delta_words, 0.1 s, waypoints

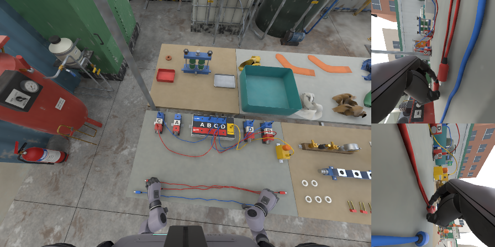R 519 878 -140, 77 63 -11, 32 -23 92, 9, tips 13 30 124, 22 64 126, 5 43 74, -11 40 66, -27 37 59. L -226 878 -59, -67 63 39, -31 23 -92, 12, tips 13 -27 124, 22 -66 125, 5 -43 74, -11 -40 66, -27 -38 59. Base. Head 0 69. Camera 893, 0 93 36, 100 0 0

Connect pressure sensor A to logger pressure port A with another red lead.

R down 1 tipaway 0 close 5t502504500i500495500m500501500r500500500l500500499 L down 1 tipright 1 close 4t502496500i499505500m500500500r500500499l500500500 B500500500 E499499
